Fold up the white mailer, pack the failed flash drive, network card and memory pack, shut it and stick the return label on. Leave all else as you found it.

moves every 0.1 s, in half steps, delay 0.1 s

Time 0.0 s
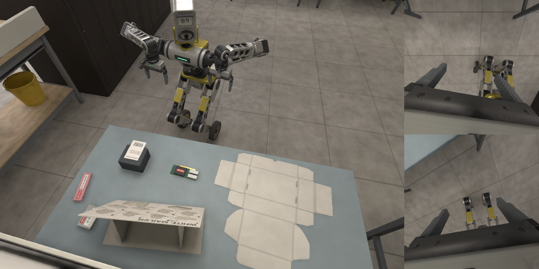C552 R430699501500600500411500545110e389657560 L518705491500600500411500545110e576669530

hold
R500496500 L500496500
R500488500e500488500 L500488500e500488500
R500476500e500474500 L500476500e500476500
R500466500e500464500 L500466500e500466500
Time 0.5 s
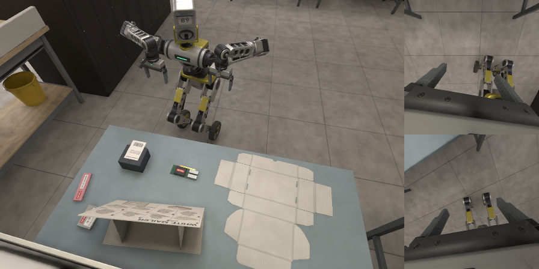C552 R430697501500600500411500545110e390656560 L518703491500600500411500545110e576668530

R500458500e500460500 L500458500e500460500
R500450500e503456500 L500450500e497454500
R500450500e503458500 L500450500e497454500
R500458500e500460500 L500458500e499458502
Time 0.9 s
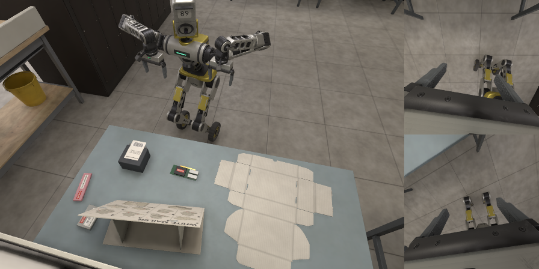C552 R430686501500600500411500545110e390645560 L518692491500600500411500545110e575656531

R500462500e500460500 L500462500e500460500
R500460500e500460500 L500460500e500460500
R500462500e500460500 L500462500e500462500
R500462500e500462500 L500462500e500462500
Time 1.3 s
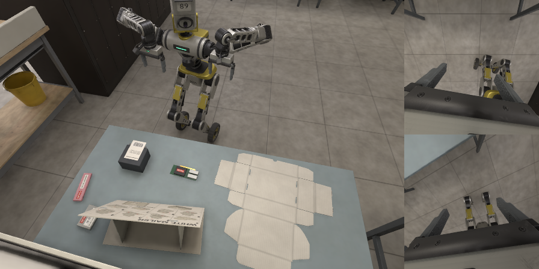C552 R430678501500600500411500545110e390638560 L518684491500600500411500545110e575649531

R500462500e500462500 L500464500e500462500
R500462500e500462500 L500462500e500462500
R500462500e500462500 L500460500e500462500
R500462500e500462500 L500462500e500462500
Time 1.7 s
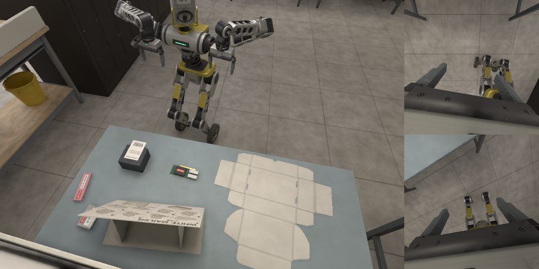C552 R430670501500600500411500545110e390629560 L518675490500600500411500545110e575641531

R500464500e500462500 L500464500e500462500
R500464500e500462500 L500464500e500462500
R500464500e498462499 L500464500e501462498
R500462500e498460499 L500462500e501462498
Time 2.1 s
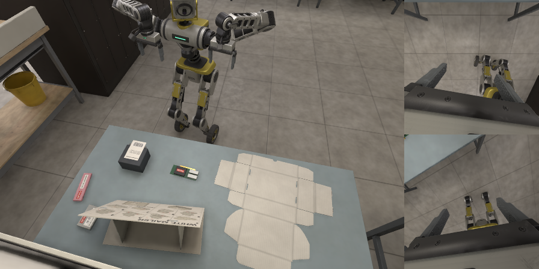C552 R430660501500600500411500545110e390619560 L518666491500600500411500545110e575630531

R500464500e498460499 L500464500e501462498
R500472500e497464500 L500472500e504468498
R500484500e497478500 L500484500e503480500
hold
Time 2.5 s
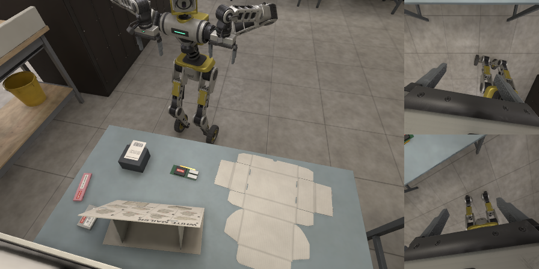C552 R430654501500600500411500545110e389611560 L518660491500600500411500545110e576623530

R500500500
hold
hold
hold
R479524522500502500460 L500500500500500500460
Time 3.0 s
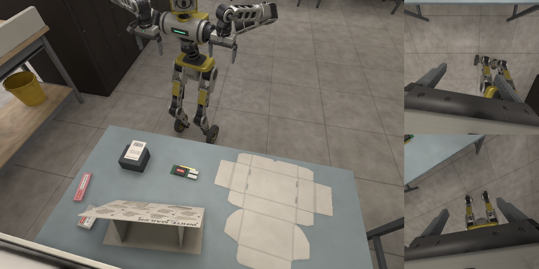C552 R430654501500600500411500545110e389611560 L518660491500600500411500545110e576623530

R456552545500502500460 L500500500500500500460
R440566556500502500460 L497498500500500500460
R438570559500502500460e427518554 L497498500500500500460
R439574562500504500460e431522559 L500500500500500500460
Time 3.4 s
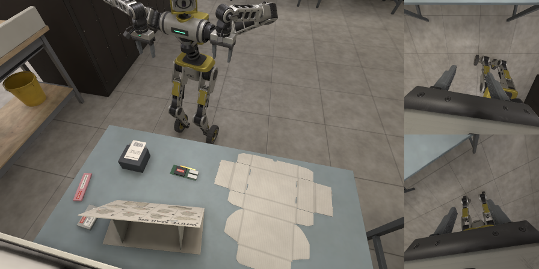C552 R418668513500600500412500547041e374615570 L518660490500600500411500545037e576623530

R439574565500504500475e434528558 L502500501500500500479
R437574563e436534558
R437572563503502500500e443538560
R437572563502504501500e447544563
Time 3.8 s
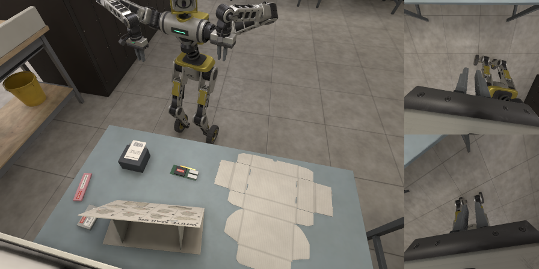C552 R406682525500600500413500548016e363620580 L518660491500600500411500545016e576623530

R437572563500504500500e451548568
R439574562500504500500e456552572
R439574562e462558574
R439572562502502501500e467566577
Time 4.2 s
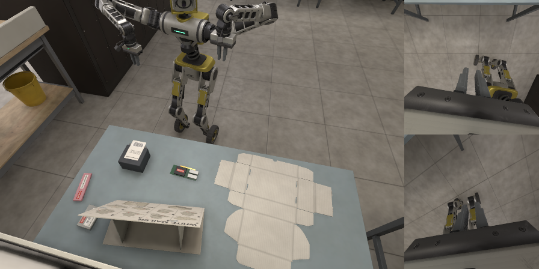C552 R392699539500600500414501551016e352631595 L518660491500600500411500545016e576623530

R437572563502504501500e472580583
R437574563e480592589
R439572562500502500500e495586593
R446562555500504500500e507568583
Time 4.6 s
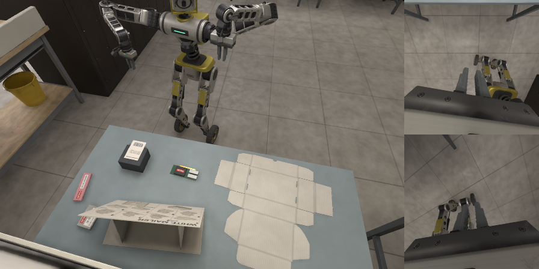C552 R378716553500600500415500553016e346649614 L518660491500600500411500545016e576623530

R457550543
R475528524
hold
R500500500
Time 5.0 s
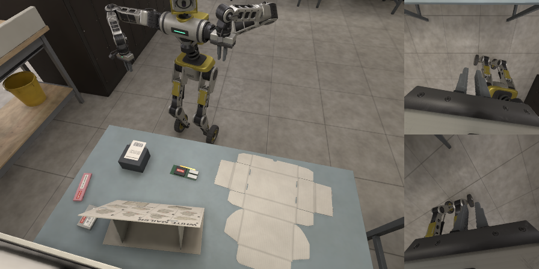C552 R371725561501600500416501554016e347660629 L518660491500600500411500545016e576623530

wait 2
L498502499
L498504499
L498508499500500503500
L497512498500500507500e506508502
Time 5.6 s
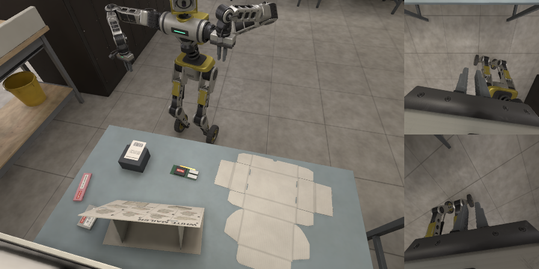C552 R371725561500600500416500554016e347660629 L518660490500600500411500545016e576623530

L493516495501500508500e508508503
L491518496500500510500e506510502
L489522495501502513500e509514501
L489526495501502513500e510516503
